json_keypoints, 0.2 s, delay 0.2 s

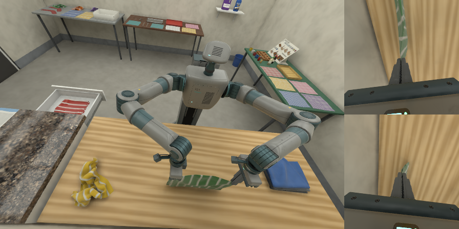R 690 -179 1056, 15 1 -99, -99 -2 -15, 2. L 683 146 1054, 15 1 -99, -99 -2 -15, 2. Base. Camera 856 -241 1752, -63 3 -77, -8 99 11
{"right": {"points": [672.0, -179.8, 1174.2, 701.2, -178.7, 1057.3, 679.0, -179.2, 1053.9]}, "left": {"points": [664.5, 144.8, 1173.0, 671.4, 145.4, 1052.7, 693.6, 145.9, 1056.1]}, "base": [0.0, 0.0, 0.000]}

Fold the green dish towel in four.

{"right": {"points": [721.8, -179.0, 1158.5, 761.3, -177.8, 1044.8, 742.0, -178.2, 1039.8]}, "left": {"points": [714.7, 146.2, 1158.2, 735.2, 146.8, 1039.5, 754.6, 147.2, 1044.6]}, "base": [-0.2, 0.0, 0.000]}
